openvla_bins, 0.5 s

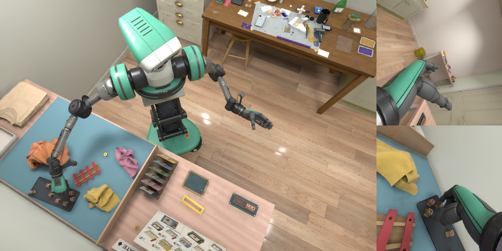R -732 399 1273, -11 59 80, 27 79 -55, 14, tips 15 27 124, 15 67 126, 6 43 74, -10 40 66, -21 39 60. L 409 6 1155, 30 78 -55, -93 12 -34, 96, tips 15 12 123, 21 -106 124, 4 -106 125, -13 -107 122, -28 -104 102. Base. Camera 1390, -1 -41 -91

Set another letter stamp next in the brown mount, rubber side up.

127 131 132 128 129 128 35 128 128 128 128 128 128 128 128 128 128 128 128 128 128 128 128 128 128 128 128 128 255 128 128 128 128 128 128 128 128 128 128 128 128 128 128 128 128 128 128
